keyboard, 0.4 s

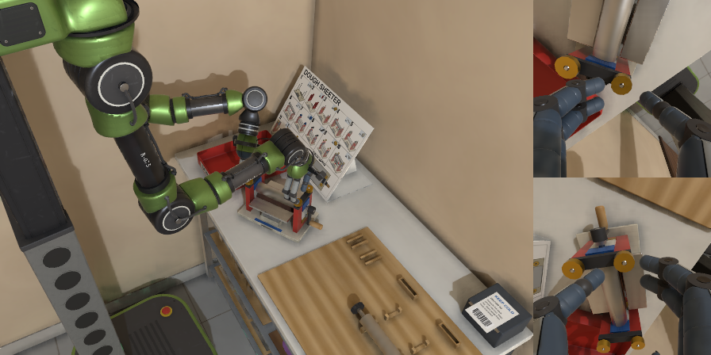R 90 1042 1034, 0 100 0, -58 0 -81, 37, tips 0 -27 146, 12 26 146, -12 26 146. L -62 1043 1123, 0 100 0, -31 0 -95, 37, tips 0 27 145, 12 -26 147, -12 -26 147. Base. Camera 1223, 0 69 73, 100 0 0

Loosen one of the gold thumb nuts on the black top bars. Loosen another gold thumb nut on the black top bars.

R> d2 f10 s2 i1 e3 L> d2 f18 s2 e10
